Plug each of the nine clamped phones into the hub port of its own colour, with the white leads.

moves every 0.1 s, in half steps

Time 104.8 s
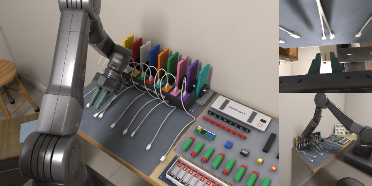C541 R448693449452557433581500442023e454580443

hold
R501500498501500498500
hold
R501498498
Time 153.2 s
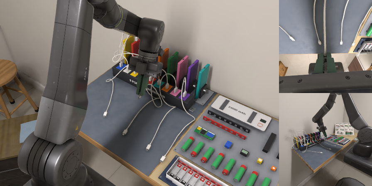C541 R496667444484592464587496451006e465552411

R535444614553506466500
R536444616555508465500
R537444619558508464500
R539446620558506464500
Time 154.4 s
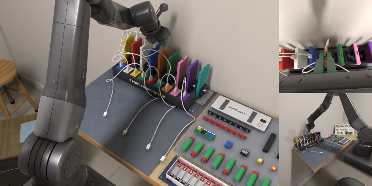C541 R520658509535582546580500439006e462555417

R505524507
R501516498
R499508497
hold
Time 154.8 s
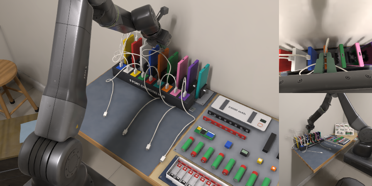C541 R520661509535582546580500439006e463557419

hold
hold
R500504496
R500510496
R502510496
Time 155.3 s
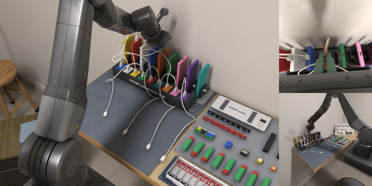C541 R520662509535582546580500439006e463557420

R501508498
R499508497
R499510497
R499516497
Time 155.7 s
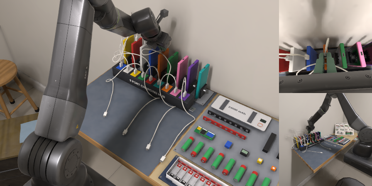C541 R521663509535581546580500439006e464558421

R499520497
R499522497
R501524498
hold
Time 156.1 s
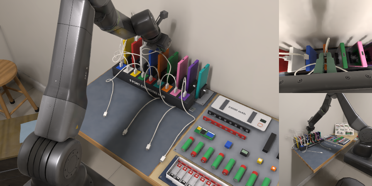C541 R521665509535581547580500440006e464559422

hold
R499512497
R499504497496500503517
R499502497
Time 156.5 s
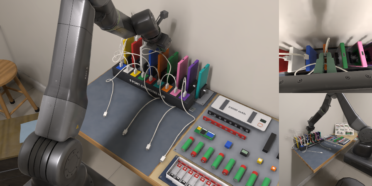C541 R521665509535582546580500440006e464559421

hold
hold
R499500497
hold
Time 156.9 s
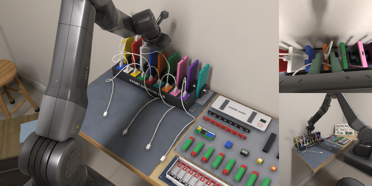C541 R521665509534582546580500440023e464559421

R497494496
R492488489
R485476477
R469464458
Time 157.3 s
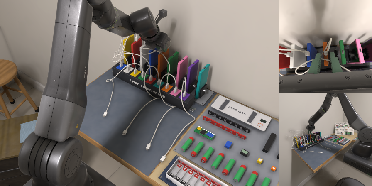C541 R518662506534582546580500440023e463556419

R454460439497500501500
R440458419481496506500
R430460403463492515500
R417466394445486524500
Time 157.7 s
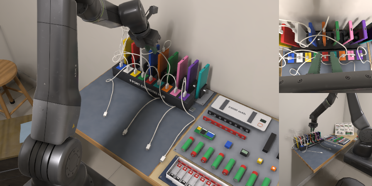C541 R505653488527591532582495443023e456546406

R409476392436482531500
R401500402430480532500
R396528413429480531500
R396552426429482531500
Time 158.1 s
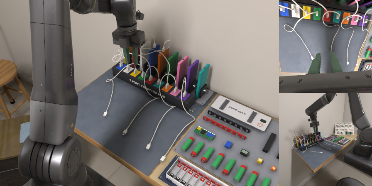C541 R485655469505599486591489459023e451545404

R399566434429482531500
R404578441429482531500
R413584446429482531500
R428594451433482531500
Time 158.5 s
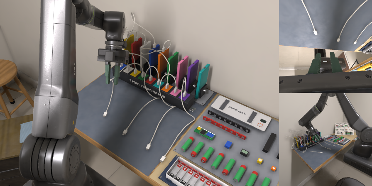C541 R466672457491579439597493476023e449559426

R447600458439484528500
R465590467457490519500
R478574476477494511500
R487552480490498506500
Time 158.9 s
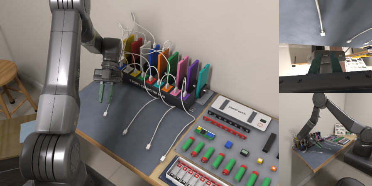C541 R459688451488559420599499484023e447580445

R493536487
R496518494500500500500
hold
R501500498
hold
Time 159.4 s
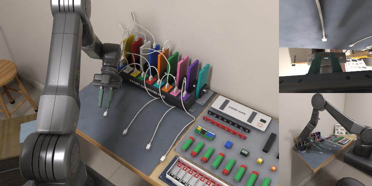C541 R458693450487557419599500484023e446584447

hold
hold
R501508498
R501518498
R500526500500502500500
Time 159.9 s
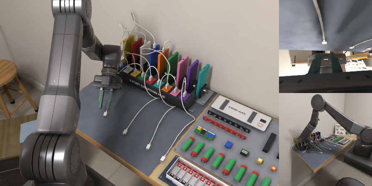C541 R458696450487557419599500484023e447586448

R502530501500504500500
R502528501
R501526498
R499518497
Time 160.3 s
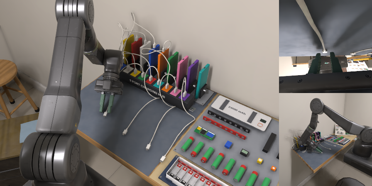C541 R458702451486557419598500483023e447591451

R499512497
hold
hold
R501498498502500501477
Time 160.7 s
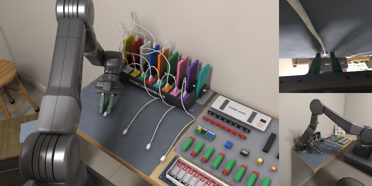C541 R458703451486557419598500483023e447592451

hold
hold
hold
hold
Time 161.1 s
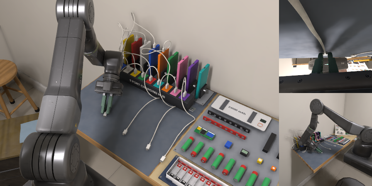C541 R458703451486557419598501483011e447592451

hold
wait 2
R503484499
R504464502
R506440505506496501500
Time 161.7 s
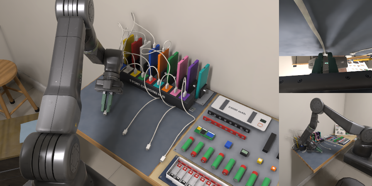C541 R459700451486557419598501483011e448589450

R509420509515492505500
R520400514532484512500
R535392520545474518500
R556398528555470520500
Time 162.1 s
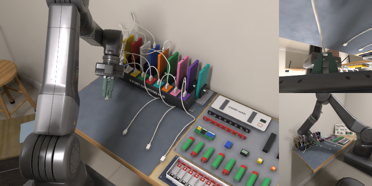C541 R463681455489572432599511495011e448569436

R578412536556468521500
R597428544558468522500
R604440547560466523500
R607446546561466521500
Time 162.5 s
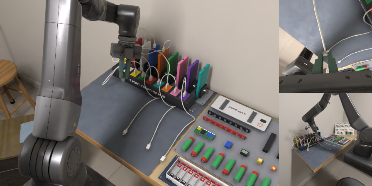C541 R482665464487593465594523526011e456554418

R607448544561466521500
R609448545561466521500
R608448547561466521500
R608456552560466523500
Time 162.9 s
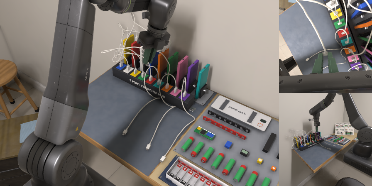C541 R505654474475597503579519558011e469551409

R605468559560468523500
R595492574555470520500
R581514585547474517500
R557532582529484510500
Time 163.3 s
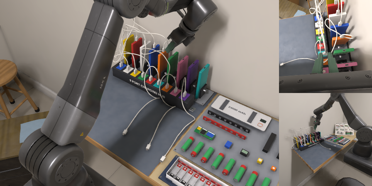C541 R526651490457584531562503578011e488563414

R538540568512496504500
R518538545
R508534524
R502524510
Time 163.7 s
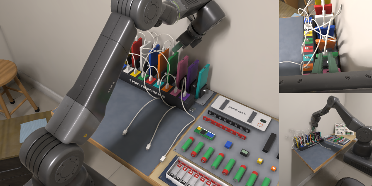C541 R532659500454582535561500579011e494574421

R498516504
hold
hold
hold
hold
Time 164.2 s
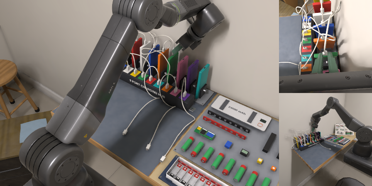C541 R532662501455582535561500579011e495575422

hold
hold
R496498498
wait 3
R501504498
R500510500
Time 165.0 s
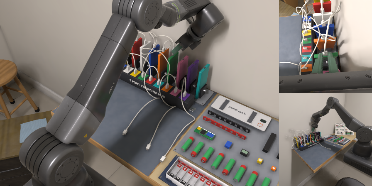C541 R532662501455582535561500579011e495575422

R500512500
R498508499
R498508499
R498512499
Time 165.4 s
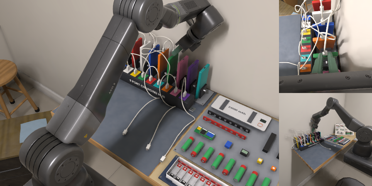C541 R532664501455582535561500579011e495576423

R498516499
R498522499500500500500
R498524499
R498528499
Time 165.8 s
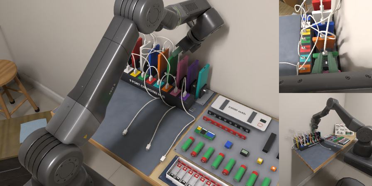C541 R532665501454581536561499579011e496577423

R498524499
hold
hold
R498512499
R498502499496500498512
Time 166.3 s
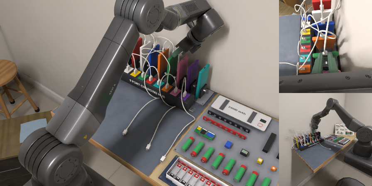C541 R532665501454581536561500579011e496578423

R498500499
hold
R496498498499500497500
R497494496
